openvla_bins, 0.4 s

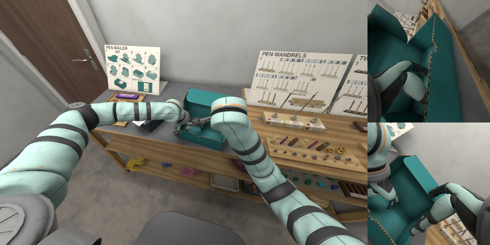R 129 -25 474, 13 44 89, 18 -89 42, 81, tips 13 -10 103, 18 89 104, 4 89 106. L 53 47 632, 2 60 80, -96 22 -14, 79, tips 13 6 103, 18 -85 105, 3 -86 105. Base. Camera 1354, -3 -67 -74

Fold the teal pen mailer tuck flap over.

147 110 91 128 128 128 255 128 128 128 128 128 128 128 128 128 121 100 85 128 127 127 242 127 130 128 128 128 128 128 127 127 128 128 128
